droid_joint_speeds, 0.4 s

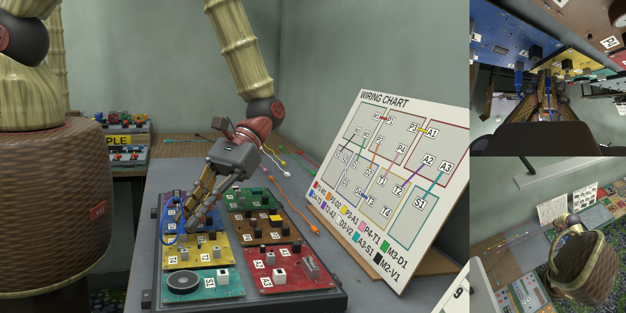R joints -9 29 45 83 -46 68 -21, 470 -112 872, -34 -72 -60, 91 -42 0, 10. Torso joints 255. Base. Camera 711 -701 1160, -25 93 -26, 96 26 1

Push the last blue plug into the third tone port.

[0.00, -0.01, 0.00, 0.01, 0.00, 0.00, 0.01, 0.84, 0.000, 0.000, 0.000, 0.000]
